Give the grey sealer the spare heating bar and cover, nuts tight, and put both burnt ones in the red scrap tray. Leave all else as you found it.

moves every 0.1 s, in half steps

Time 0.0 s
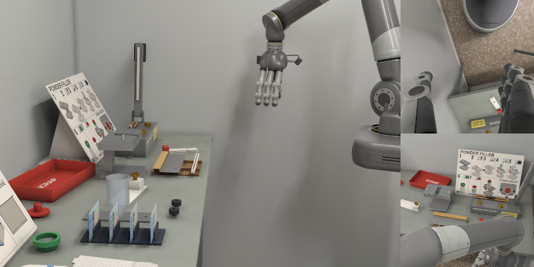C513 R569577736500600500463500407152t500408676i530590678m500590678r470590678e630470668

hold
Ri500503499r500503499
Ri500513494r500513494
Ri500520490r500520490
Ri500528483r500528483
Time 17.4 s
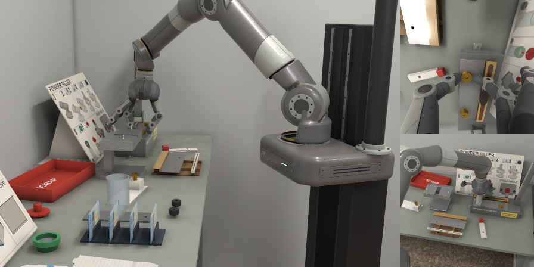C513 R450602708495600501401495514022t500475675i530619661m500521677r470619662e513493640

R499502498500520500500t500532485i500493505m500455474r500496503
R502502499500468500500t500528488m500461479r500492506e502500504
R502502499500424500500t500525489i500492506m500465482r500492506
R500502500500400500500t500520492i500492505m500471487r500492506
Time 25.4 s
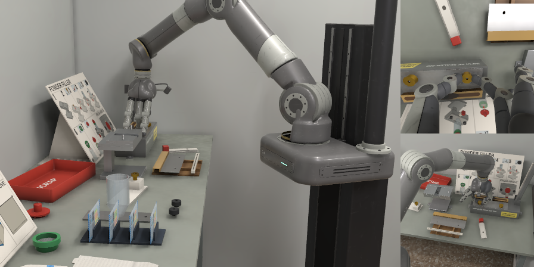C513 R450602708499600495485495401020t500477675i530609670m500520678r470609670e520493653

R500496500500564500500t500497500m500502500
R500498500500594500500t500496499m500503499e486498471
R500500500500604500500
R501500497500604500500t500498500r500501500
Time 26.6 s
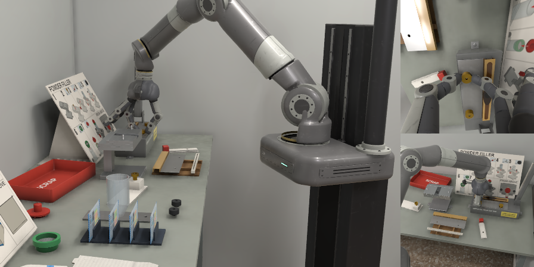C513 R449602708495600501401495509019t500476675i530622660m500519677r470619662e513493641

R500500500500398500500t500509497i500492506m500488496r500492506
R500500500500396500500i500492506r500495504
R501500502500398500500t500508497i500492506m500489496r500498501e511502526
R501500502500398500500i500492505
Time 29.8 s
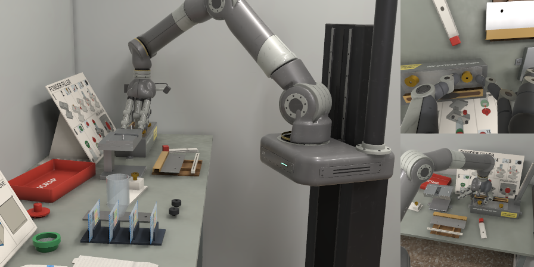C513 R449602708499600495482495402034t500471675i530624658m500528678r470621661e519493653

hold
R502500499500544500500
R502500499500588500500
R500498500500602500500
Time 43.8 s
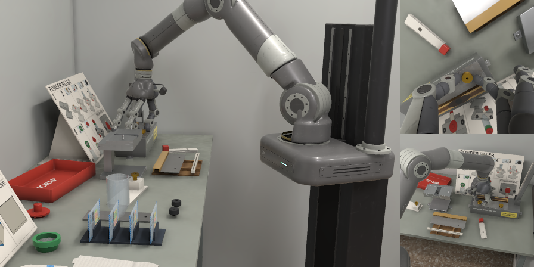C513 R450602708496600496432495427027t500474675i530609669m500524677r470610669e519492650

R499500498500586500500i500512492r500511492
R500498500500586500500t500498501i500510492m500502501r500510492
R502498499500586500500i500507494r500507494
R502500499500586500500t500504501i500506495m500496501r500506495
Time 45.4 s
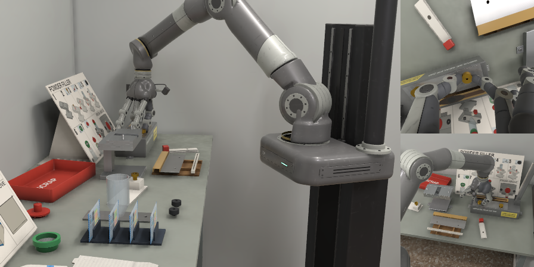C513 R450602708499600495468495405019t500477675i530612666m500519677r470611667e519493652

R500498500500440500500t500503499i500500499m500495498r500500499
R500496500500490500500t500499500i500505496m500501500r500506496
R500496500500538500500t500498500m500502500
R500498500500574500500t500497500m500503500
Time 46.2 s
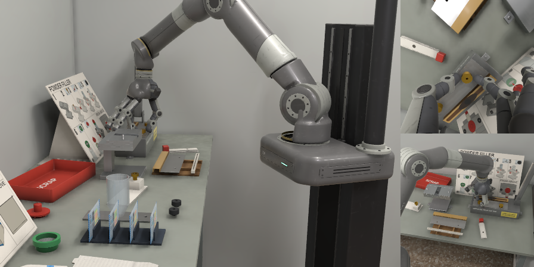C513 R450602708496600497412495452030t500472676i530619661m500525678r470618662e518492648

R500500500500590500500t500503499i500507495m500496499r500508494e483498466
R502502499500586500500t500512496i500499501m500482494r500501500
R499502498500552500500t500504500i500501499m500497500r500501499
R500502500502506499500t500510497i500499501m500486495r500498501
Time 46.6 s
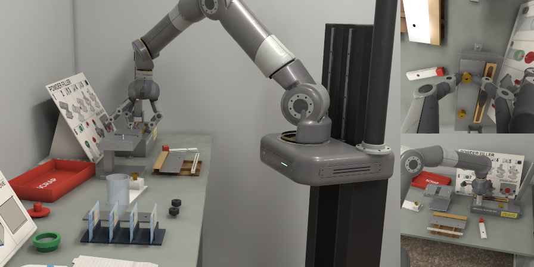C513 R449602708495600500400495499021t500476675i530623659m500520677r470623659e514492642

R501502502502460499500t500521492i500496503m500470486r500496503
R500502500500426500500t500525489i500493506m500463481r500492506
R501500502498412501500t500522491i500492506m500468484r500492506
R501500502500408500500t500521492i500492506m500470486r500492506
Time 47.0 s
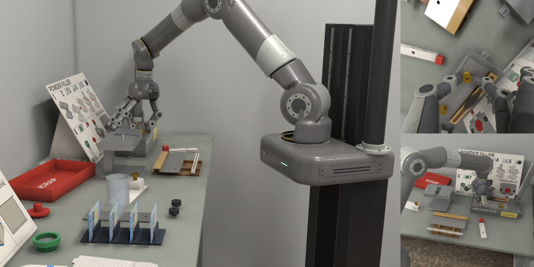C513 R449602709496600497415495447018t500478675i530616665m500519677r470615664e517492647

R500500500500406500500t500519493i500492506m500471487r500492505
R504500494500406500500t500516494i500492505m500474489r500492505
R506500495500408500500t500513495i500492505m500477490r500492505
R503500496499410498500t500511496i500495503m500481493r500494504
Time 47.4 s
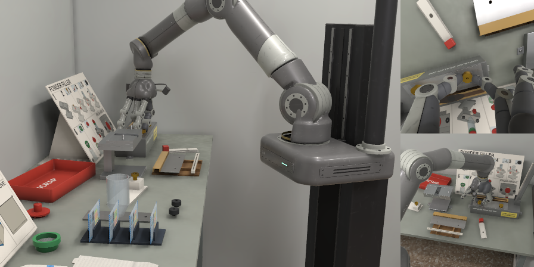C513 R449602708498600496470495405019t500478675i530606671m500520677r470606670e520493652

R500500500499446498500t500505498i500502499m500491497r500499500
R504498500500492500500t500501500i500505497m500499500r500505497
R506498499500540500500t500499500m500502500
R506500499500578500500t500498500m500503500
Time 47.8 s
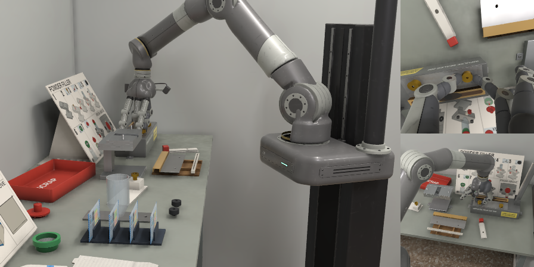C513 R449602708498600495465495407023t500476676i530610669m500522678r470609669e520493653

R504502498500594500500t500497499m500503499r500501499
R501500497500598500500
R500502500500598500500t500498500i500504497m500502500r500504497
R500504500500592500500t500501501i500515488m500500501r500516489
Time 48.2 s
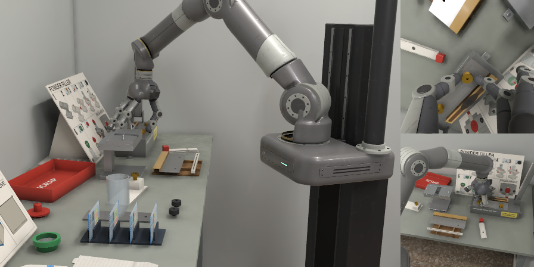C513 R450602708496600498410495456028t500474675i530612667m500525677r470612666e518492648

R500504500500562500500t500503501i500514489m500498501e487502478
R500502500500524500500m500497501
R500500500t500504500m500496500
Rt500501499
Rt500510496i500497502m500485494r500499501
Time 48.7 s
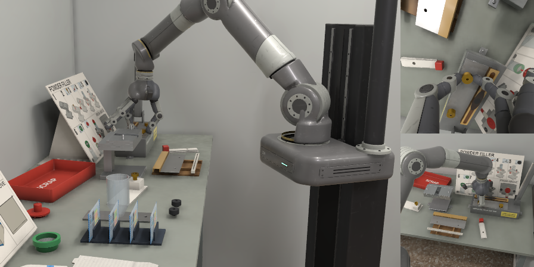C513 R450603708495600499404495474022t500476676i530625657m500522678r470623659e516492645

Rt500519492i500494505m500472487r500496503
Rt500525489i500493506m500465481r500492506
Ri500492506m500465482r500492506
R499498498501490502500t500525489i500492506m500464481r500492506
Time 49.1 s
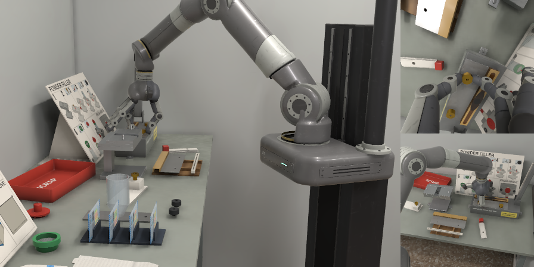C513 R450603708495600499404495474018t500478675i530617663m500519677r470616664e516492645

R499498498501480502500i500492506r500492505
R500498500500482500500i500492505m500465482r500492505
Ri500492505r500492505
R500496500i500492505r500492505
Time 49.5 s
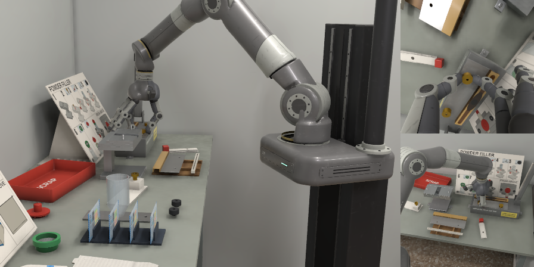C513 R450603708495600498407495464018t500478675i530608669m500519677r470607670e516492646

R499492498i500492505r500492505
R499490498
R500488500
R500486500
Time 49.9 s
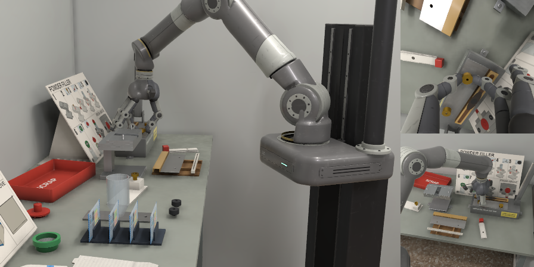C513 R450602708495600498407495464018t500479675i530600675m500519677r470599675e517492646

Rt500523490m500466483
R500500500
Rt500522491m500467484r500500499
hold
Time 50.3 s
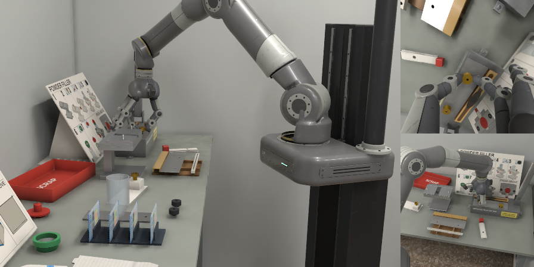C513 R450601708495600498407495463018t500479675i530599675m500519677r470598675e517492645

Rr500499500
R500498500m500468485r500497501
R500486500
R502472504500498500500
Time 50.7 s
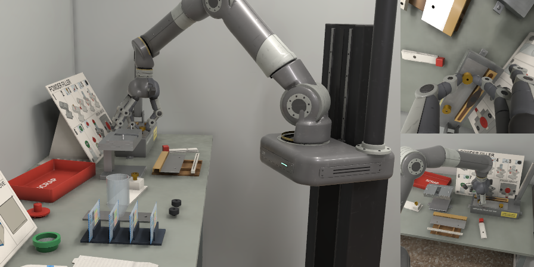C513 R450600708495600498407495463018t500479675i530599675m500520677r470596676e517491645

R516472519500486500500t500521491m500468485
R531484540500470500500t500520491m500469485
R547494564499452498500t500520492
R559500582499436498500m500470486
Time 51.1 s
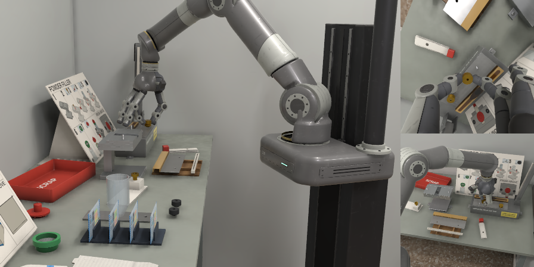C513 R456596717496600498418495443018t500479675i530599675m500520677r470595676e521491650

R568506591502430499500
R570508595502428499500
R565520595502430499500
R557540592502436499500
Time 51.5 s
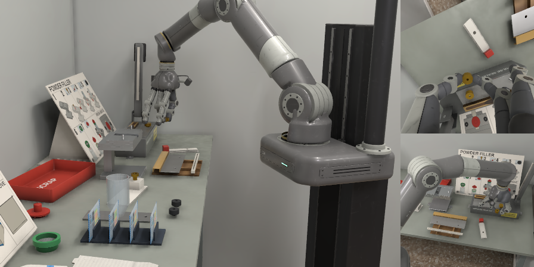C513 R471598737498600497459496409018t500479675i530599675m500520677r470595676e527496665

R538558586502450499500
R518570576503466501500
R504566561503480501500
R496554545504490500500
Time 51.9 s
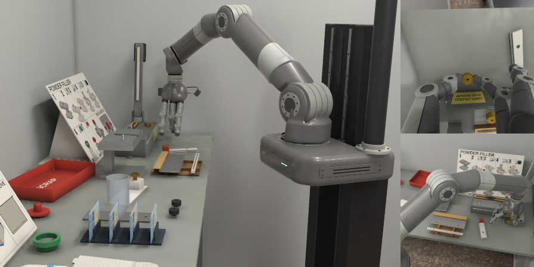C513 R476612754500600497487497401018t500479675i530599675m500520677r470595676e527509679

R494536523
R496526509
R497520504
R498518501500500500500t500516494m500475489
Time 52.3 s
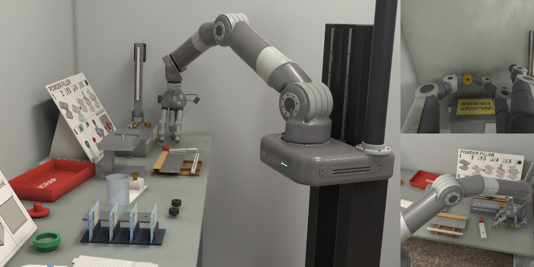C513 R476619758500600498488498401018t500479675i530599675m500520677r470595676e526515682

R499512498t500507498m500489497
Rt500499500m500501500
Rt500498500m500502500
Rt500497500m500502500
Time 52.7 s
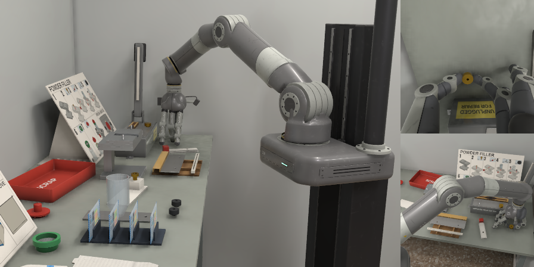C513 R476621758500600498489498401022t500477675i530599675m500522678r470595676e525516682

Rt500496500m500503500
Rt500495500i500511494m500504500r500512494
Rt500495500i500518488r500520489
Ri500517488r500520488
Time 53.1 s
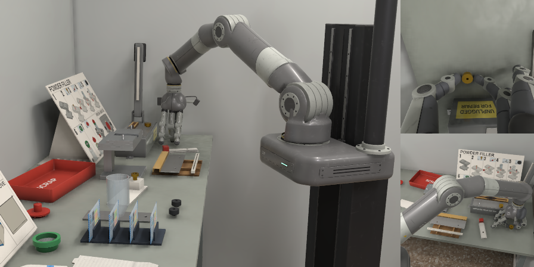C513 R476621758500600498488498401030t500472675i530610669m500526678r470605671e525515682

Ri500508494r500516489
Ri500507495m500501500r500511491
Ri500506495r500507494
Ri500505495r500504496
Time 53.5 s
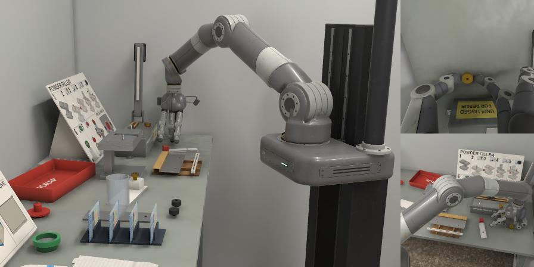C513 R476621758500600498488498401033t500470675i530618663m500527678r470622659e525515682

Ri500507494
hold
R500498500
R500486500r500501500
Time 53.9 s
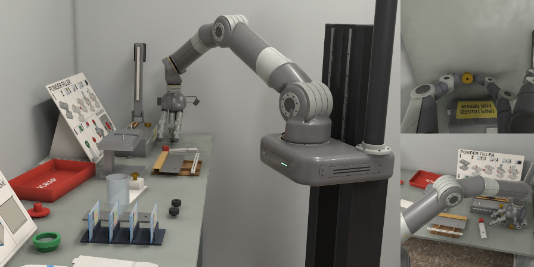C513 R476621758500600498488498401034t500470675i530625657m500527678r470624657e525515682

R502468499
R504456496500504500500
R509450491500508500500
R508434480498526501500
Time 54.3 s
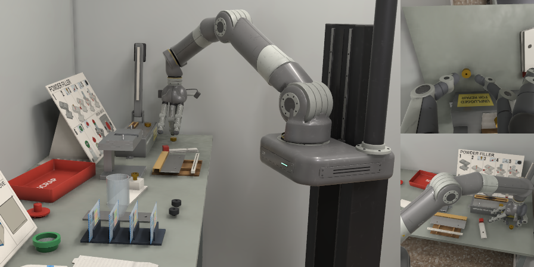C513 R476613757500600498486498401034t500470675i530625657m500527678r470625657e527511679

R505418470498550501500
R486432467498568501500
R462460468497582499500
R448484472497588499500
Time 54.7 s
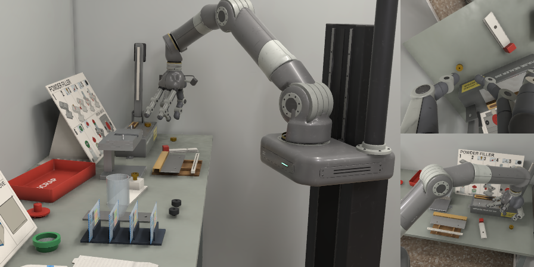C513 R475599751497600498447497415034t500470675i530625657m500527678r470625657e526503671

R444494472498588501500e456508470
R444494472498588501500
R442494473498588501500
R446498478501582502500
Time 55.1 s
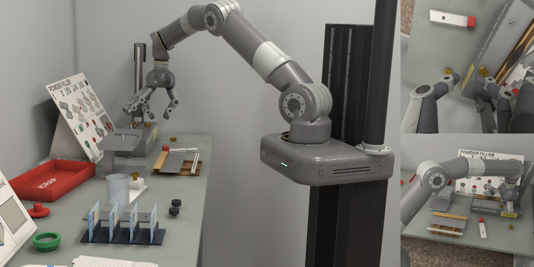C513 R460597744496600499403496477034t500470675i530625657m500527678r470625657e517505665

R453498479501574502500
R462496481501558502500
R474498488500540500500
R488500495500522500500
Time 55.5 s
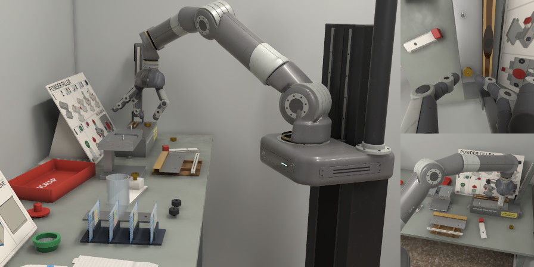C513 R452596741495600501403495522034t500470675i530625657m500527678r470625657e511507661

hold
hold
hold
R500512500
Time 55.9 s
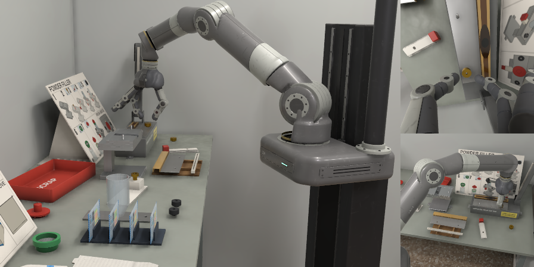C513 R452596741495600502403495525034t500470675i530625657m500527678r470625657e511507660

R500522500
R500526500
R499524498
R500514500
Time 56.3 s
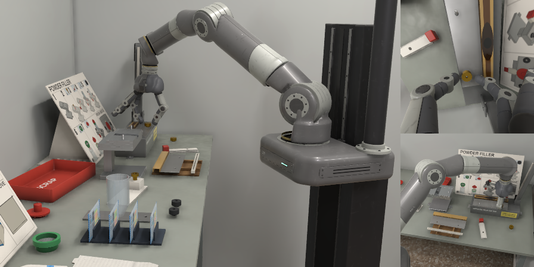C513 R452601740495600501403495525034t500470675i530625657m500527678r470625657e510509661

R500504500
hold
hold
R500500500500504500500t500503500m500496500
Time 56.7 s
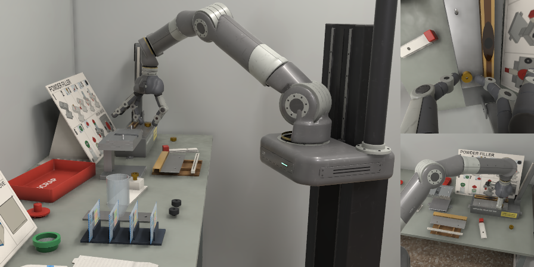C513 R452602741495600501403495525034t500470675i530625657m500527678r470625657e510509661

R500502500500506500500t500504500m500495500
R499502498500498500500
R500502500500482500500t500504500m500496500
R501500502500446500500t500502500m500496499
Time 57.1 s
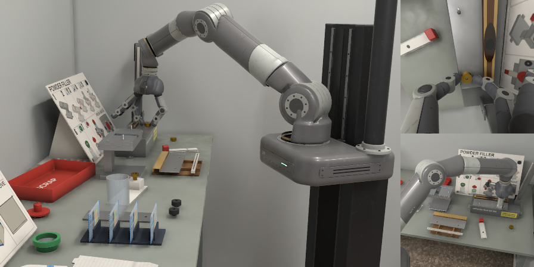C513 R451602740495600501401495515024t500475675i530625657m500522678r470625657e510509661

R500500500498412501500t500511497i500497502m500482494r500497503
R500500500498400501500t500519493i500493506m500471487r500493506
R501500502500398500500i500493506m500474488r500492506
R501500502501398502500t500516494i500492506m500477490r500492506
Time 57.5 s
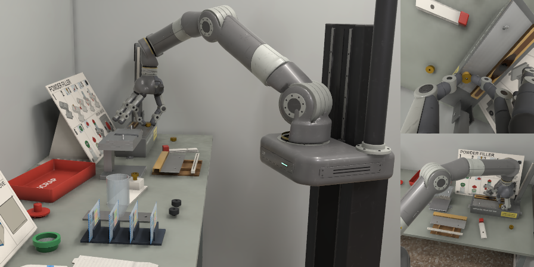C513 R451602740496600497413495451018t500477675i530619662m500518677r470619662e514510667

R499500503501400502500t500513496i500492506m500481493r500492506
R499500503500402500500t500511496i500492506m500483494r500492505
R498500501500402500500t500510497i500492505m500485495r500492505
R498498501500426500500t500505498i500497502m500492497r500498501
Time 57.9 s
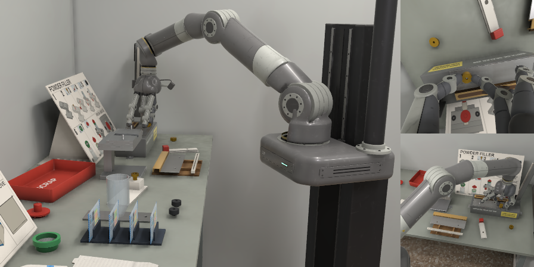C513 R452602740499600494479494402019t500477675i530608670m500519678r470608669e517512672

R498498501500472500500t500501500i500504497m500499500r500505497
R498498501500522500500t500499500m500501500
R500498500500566500500t500497500m500502500
R500498500500592500500t500496500m500502499e486488476
